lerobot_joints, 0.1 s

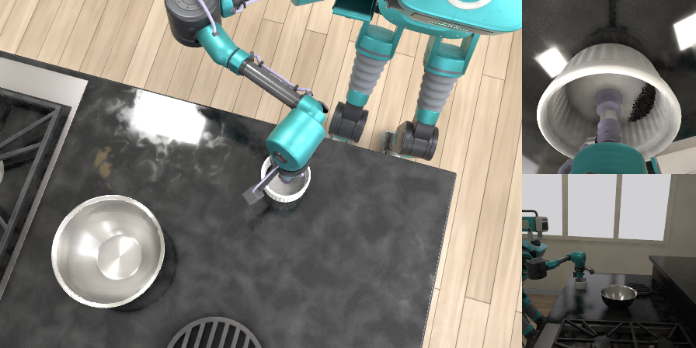R joints 120 59 -88 127 92 -91 -97, 435 -209 9, 4 0 -100, -25 -97 -1, 40. Torso joints 382. Camera 734 -176 1060, -27 -7 -96, -27 96 0
{"j1.pos": 120.2, "j2.pos": 58.9, "j3.pos": -88.4, "j4.pos": 126.8, "j5.pos": 91.6, "j6.pos": -91.4, "j7.pos": -97.3, "grip.pos": 100, "t1.pos": 382.3}

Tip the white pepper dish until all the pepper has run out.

{"j1.pos": 120.5, "j2.pos": 58.8, "j3.pos": -88.1, "j4.pos": 126.8, "j5.pos": 92.2, "j6.pos": -91.8, "j7.pos": -97.3, "grip.pos": 100, "t1.pos": 382.3}
